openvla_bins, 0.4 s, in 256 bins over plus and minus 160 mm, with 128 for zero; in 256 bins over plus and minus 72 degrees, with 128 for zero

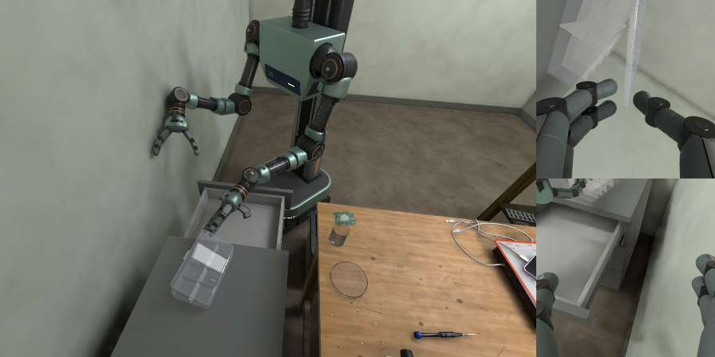R -357 -105 962, 7 97 -23, -96 0 -26, 126, tips 0 -75 146, 12 74 147, -12 74 147. L -179 160 779, -46 66 -59, 43 -41 -80, 15, tips 0 16 145, 12 -16 147, -12 -16 147. Camera 1349, 3 -71 -70

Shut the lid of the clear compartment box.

128 128 128 128 128 128 255 128 128 128 128 128 128 128 128 128 133 116 137 134 128 127 32 128 128 128 128 128 128 128 128 128
